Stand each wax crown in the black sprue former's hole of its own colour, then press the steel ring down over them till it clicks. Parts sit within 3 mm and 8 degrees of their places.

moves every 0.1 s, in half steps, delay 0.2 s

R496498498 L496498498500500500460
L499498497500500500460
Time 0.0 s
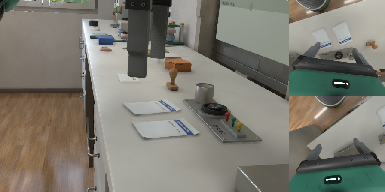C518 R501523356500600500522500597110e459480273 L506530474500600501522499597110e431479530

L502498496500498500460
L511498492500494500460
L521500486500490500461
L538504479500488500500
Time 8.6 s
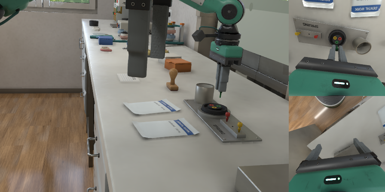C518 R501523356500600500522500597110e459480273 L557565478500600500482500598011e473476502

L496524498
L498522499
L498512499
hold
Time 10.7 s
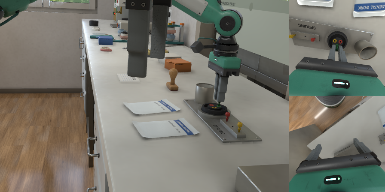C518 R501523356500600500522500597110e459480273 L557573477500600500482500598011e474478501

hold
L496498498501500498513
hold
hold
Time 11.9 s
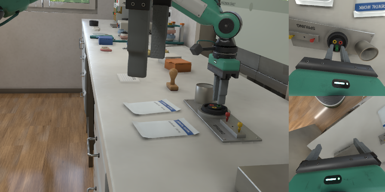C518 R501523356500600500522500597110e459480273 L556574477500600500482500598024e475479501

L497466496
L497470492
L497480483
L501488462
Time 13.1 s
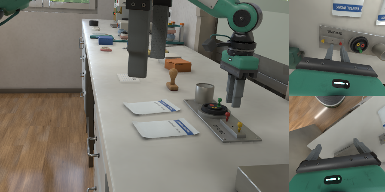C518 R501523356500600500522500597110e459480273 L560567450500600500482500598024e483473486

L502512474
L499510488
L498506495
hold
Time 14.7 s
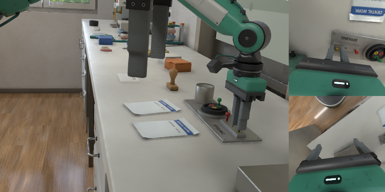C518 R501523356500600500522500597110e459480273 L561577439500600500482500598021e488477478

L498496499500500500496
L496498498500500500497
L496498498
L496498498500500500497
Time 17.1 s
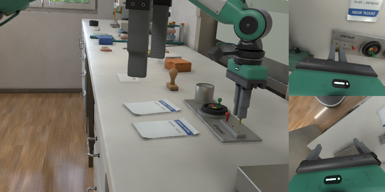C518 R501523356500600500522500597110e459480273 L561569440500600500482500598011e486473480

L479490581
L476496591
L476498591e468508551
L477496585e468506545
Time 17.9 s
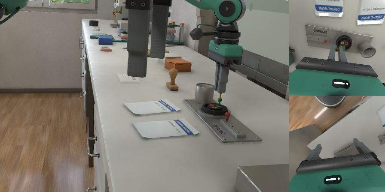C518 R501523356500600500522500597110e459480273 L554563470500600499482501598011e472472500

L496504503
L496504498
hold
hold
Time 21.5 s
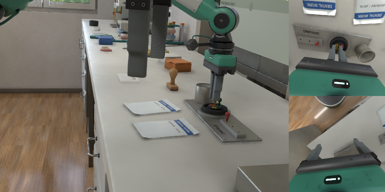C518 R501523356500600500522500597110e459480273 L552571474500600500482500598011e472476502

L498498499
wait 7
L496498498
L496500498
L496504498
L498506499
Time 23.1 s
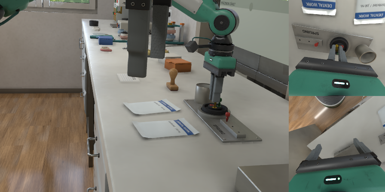C518 R501523356500600500522500597110e459480273 L552572474499600500482500598011e473476502

hold
hold
L498500499
L498502499
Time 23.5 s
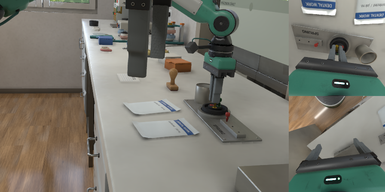C518 R501523356500600500522500597110e459480273 L552573474500600500482500598011e473476502

L496504498
L496504498
hold
L498498499500500500513
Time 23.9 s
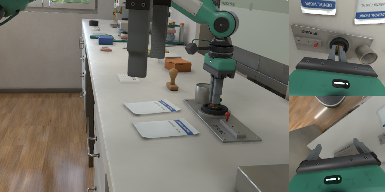C518 R501523356500600500522500597110e459480273 L552574474500600500482500598011e473477502

hold
hold
hold
hold
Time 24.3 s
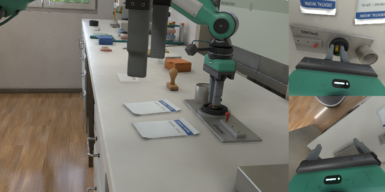C518 R501523356500600500522500597110e459480273 L552574474499600500482500598024e473477502

hold
hold
hold
L496492498
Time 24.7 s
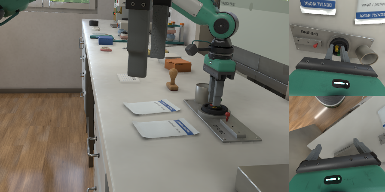C518 R501523356500600500522500597110e459480273 L552574474499600500482500598024e473477502

L496486498
L496476498
L496470498
L497470496501506498500
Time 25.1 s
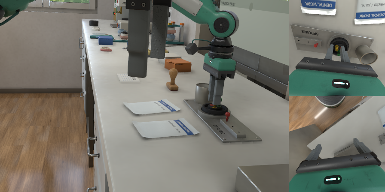C518 R501523356500600500522500597110e459480273 L552573474499600500482500598024e473477502

L498478495501514498500
L501488489500524500500
L503494481500532500500
L506498474500536500500
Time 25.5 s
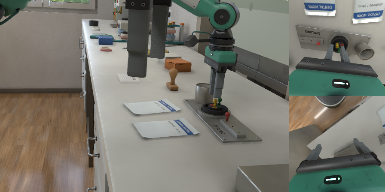C518 R501523356500600500522500597110e459480273 L552568473500600500487500599024e471475502

L508496466501538498500
L508496462501538498500
L508496462501538498500
L509498464500536500500
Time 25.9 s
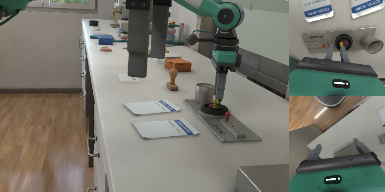C518 R501523356500600500522500597110e459480273 L554568469500600500511500599024e474476500

L510498462500536500500
L507498468500538500500
L505496473499538497500
L503500481499538497500
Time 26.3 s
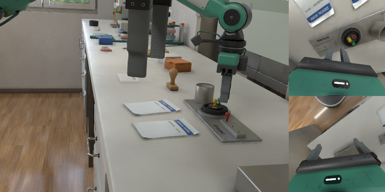C518 R501523356500600500522500597110e459480273 L557568461500600500537500593024e477476496

L500504487501538498500
L499508493500536500500
L499512497500534500500
L498510499500524500500
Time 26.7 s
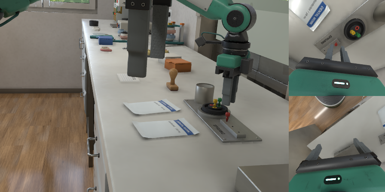C518 R501523356500600500522500597110e459480273 L558568457501600500562500579024e479478495

L498504499501514498500
L496500498501506498500
hold
hold
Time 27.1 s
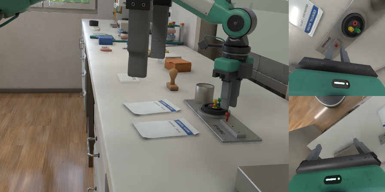C518 R501523356500600500522500597110e459480273 L558571457500600500575500566024e480480495

L497496501500500500500
hold
L496498498
L496502498
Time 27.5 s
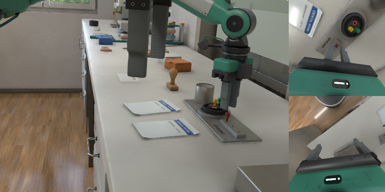C518 R501523356500600500522500597110e459480273 L558571457501600500576499565024e480480495

L496508498500500500497
L496518498500500500496
L496526498
L496524498
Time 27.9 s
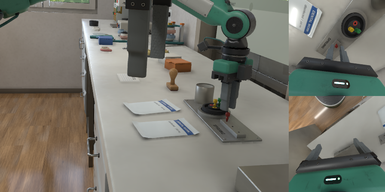C518 R501523356500600500522500597110e459480273 L558572457501600500576500565020e480480495

L498514499
hold
hold
L496496498500500500497
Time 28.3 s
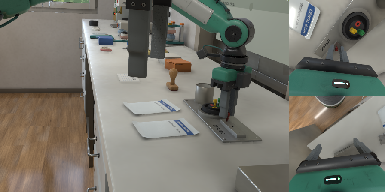C518 R501523356500600500522500597110e459480273 L558577457500600500576500565020e481482495

hold
L496498498500500500497
hold
L498498499500500500497
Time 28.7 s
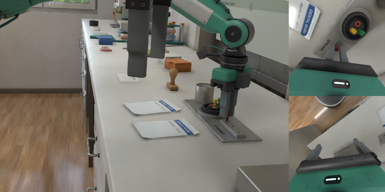C518 R501523356500600500522500597110e459480273 L558577457500600500576500565014e481482495

hold
L496496498500500500497
hold
hold
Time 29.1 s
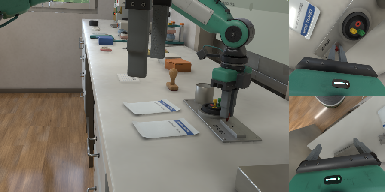C518 R501523356500600500522500597110e459480273 L558577457500600500576500565011e481482495

L498498499
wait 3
L496492498
L496484498
L497468501
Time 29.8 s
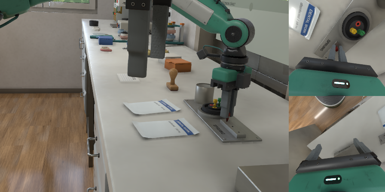C518 R501523356500600500522500597110e459480273 L558577457500600500576500565011e481482495

L496454503
L494446508
L490446520
L486458540
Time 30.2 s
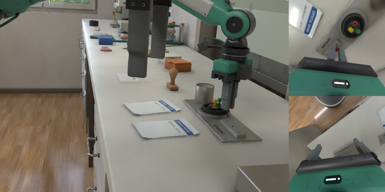C518 R501523356500600500522500597110e459480273 L558570457500600500576500565011e480480495

L483476556
L481490569
L482494571
L482496563
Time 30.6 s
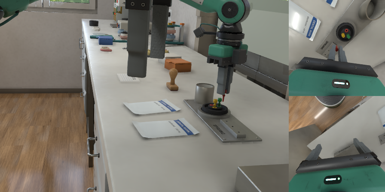C518 R501523356500600500522500597110e459480273 L555563466500600500576500565011e474478501

L485498548
L490502529
L495506515
L496506504
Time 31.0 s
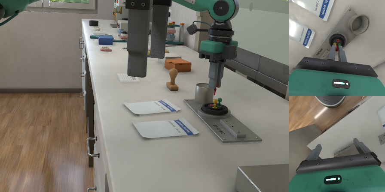C518 R501523356500600500522500597110e459480273 L552563479500600499576500565011e468480508

L496504500501500498500
hold
hold
hold
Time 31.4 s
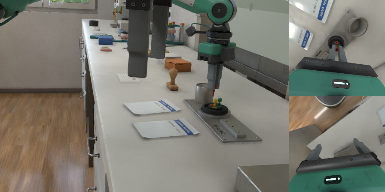C518 R501523356500600500522500597110e459480273 L552565480501600500576500565011e467481510

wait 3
L498502499
L499508497
L497518496
L496524498
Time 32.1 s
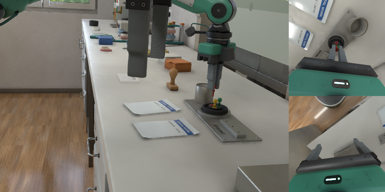C518 R501523356500600500522500597110e459480273 L552565480501600500576500565011e467481510

L496520498
L498512499
hold
hold
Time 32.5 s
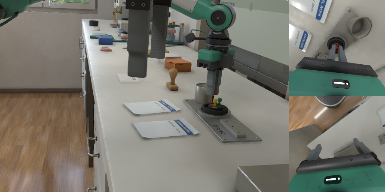C518 R501523356500600500522500597110e459480273 L552570480501600500576500565011e468482509

hold
L496498498
L496500500
L496504500
L496506498
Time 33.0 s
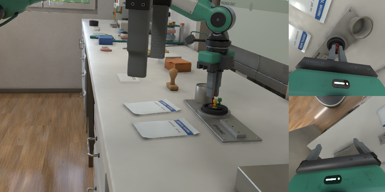C518 R501523356500600500522500597110e459480273 L552571480501600500576500565011e469483509

L496504498
L496500498
hold
L498498499
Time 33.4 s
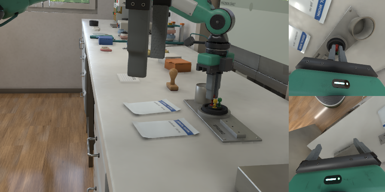C518 R501523356500600500522500597110e459480273 L552572480501600500576500565011e469483509

hold
hold
L496500498
L496502498
L496504498
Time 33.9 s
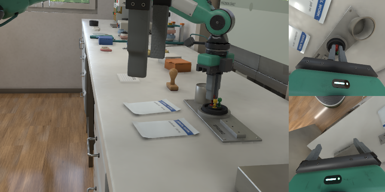C518 R501523356500600500522500597110e459480273 L552573480501600500576500565011e469483509

L498502499
L498500499
L498498499500500500513
hold
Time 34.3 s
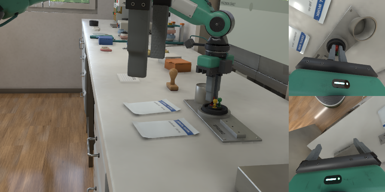C518 R501523356500600500522500597110e459480273 L552574480501600500576500565011e469484509

hold
hold
hold
hold
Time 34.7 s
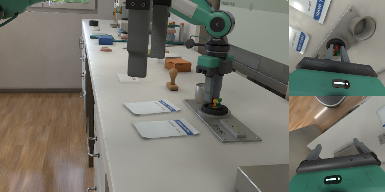C518 R501523356500600500522500597110e459480273 L552574480501600500576500565024e469484509

hold
hold
hold
L496494498
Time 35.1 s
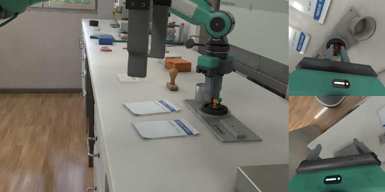C518 R501523356500600500522500597110e459480273 L552574480501600500576500565024e469484509

L496488498
L496476498
L496466498500500500540
L496464504500500500540
